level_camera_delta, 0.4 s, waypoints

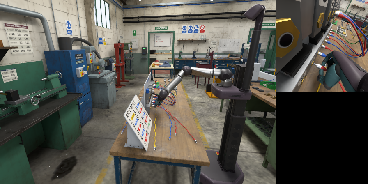R 168 652 1489, -35 93 5, 15 0 99, 3, tips 19 34 106, 18 57 107, 7 46 62, -10 44 55, -22 42 51. Base. Camera 709, -1 31 95, 100 2 0

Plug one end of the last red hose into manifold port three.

R490496501501499506498t501509496i502491495m500500500r500500500l500500500 B500500500
